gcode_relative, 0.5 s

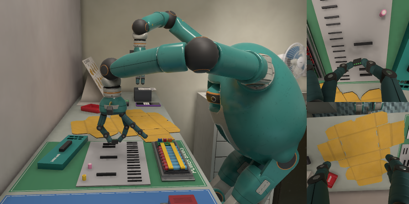R 465 -130 210, 0 0 -100, 0 100 0, 126, tips 0 -75 146, 12 74 147, -12 74 147. L 569 261 61, -3 -1 -100, 99 -14 -3, 60, tips 0 16 145, 12 -105 127, -12 -16 148. Base. Camera 538 1155 386, -11 -97 -22, -99 10 3

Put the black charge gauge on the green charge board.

T2 G91 G1 X-129.5 Y-36.7 Z0.7 A0.7 B0.3 C-10.6 S44.8
